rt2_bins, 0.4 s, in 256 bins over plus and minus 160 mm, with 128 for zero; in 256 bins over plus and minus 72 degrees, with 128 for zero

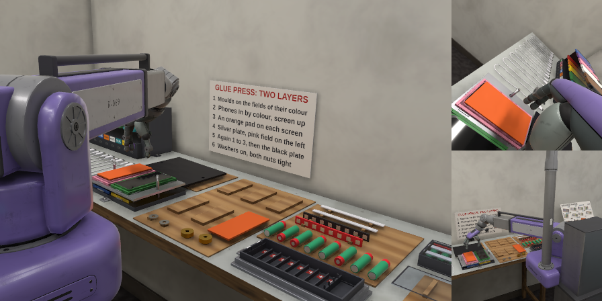R 551 440 918, 5 1 -100, 1 100 1, 72, tips 15 4 122, 24 91 122, 6 91 123, -8 31 78, -18 32 71. Base. Camera -128 -519 1237, 71 65 -27, 68 -73 2

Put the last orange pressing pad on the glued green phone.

0 125 51 120 128 129 128 57 128 128 128 128 128 128 128 128 128 128 128 128 128 128 128 128 128 128
